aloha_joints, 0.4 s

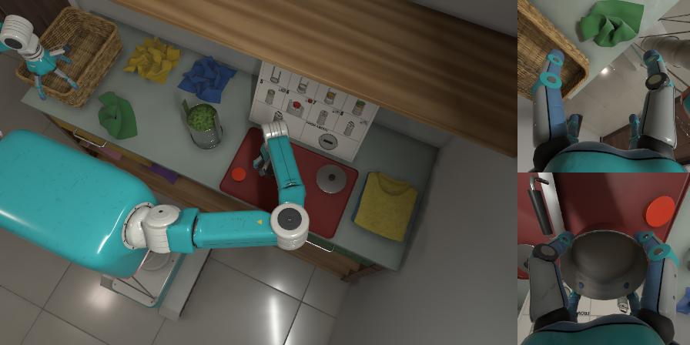R joints 58 86 -64 108 91 -78 -9, 416 -427 120, 0 -1 -100, 71 70 0, 102, tips 0 -58 124, 59 0 123, 0 57 123, -57 0 123. L joints 65 77 -36 128 -73 106 -22, 338 298 275, -1 0 -100, 0 -100 0, 126, tips 0 73 123, 73 0 123, 0 -73 123, -73 0 123. Torso joints 447. Base. Camera -44 -583 1330, 31 14 -94, 40 -92 0
[1.138, 1.338, -0.629, 2.230, -1.277, 1.859, -0.375, 1.00, 0.000, 0.073, 0.123, 0.073, 0.000, 0.123, 0.000, -0.073, 0.123, -0.073, 0.000, 0.123, 1.019, 1.492, -1.125, 1.881, 1.582, -1.364, -0.153, 0.81, 0.000, -0.058, 0.124, 0.059, 0.000, 0.123, 0.000, 0.057, 0.123, -0.057, 0.000, 0.123, 0.447, 0.000, 0.000, 0.000]

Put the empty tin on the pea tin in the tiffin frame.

[1.137, 1.338, -0.628, 2.230, -1.278, 1.858, -0.376, 1.00, 0.000, 0.073, 0.123, 0.073, 0.000, 0.123, 0.000, -0.073, 0.123, -0.073, 0.000, 0.123, 1.159, 1.479, -1.068, 1.890, 1.673, -1.527, -0.099, 0.69, 0.000, -0.039, 0.124, 0.029, 0.001, 0.122, 0.000, 0.024, 0.120, -0.026, 0.001, 0.121, 0.447, 0.000, 0.000, 0.000]
